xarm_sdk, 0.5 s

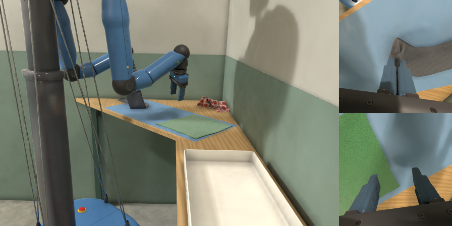R 438 -227 932, 19 24 -95, 27 92 28, 59. L 426 89 907, 6 -14 -99, 66 75 -7, 6. Base. Camera -634 -1099 1241, 73 62 -28, 65 -76 2
right.set_servo_cartesian([438.2, -227.1, 932.4, 163.4, 6.0, 161.6])
right.set_gripper_position(531)
left.set_servo_cartesian([425.7, 88.5, 907.1, -176.2, 7.6, 138.9])
left.set_gripper_position(57)
base.move(0.0, 0.0, 0.0)

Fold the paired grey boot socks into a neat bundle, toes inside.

right.set_servo_cartesian([438.3, -227.5, 932.2, 163.4, 6.0, 161.6])
left.set_servo_cartesian([486.4, 159.5, 890.9, -170.8, 4.1, 150.9])
left.set_gripper_position(67)
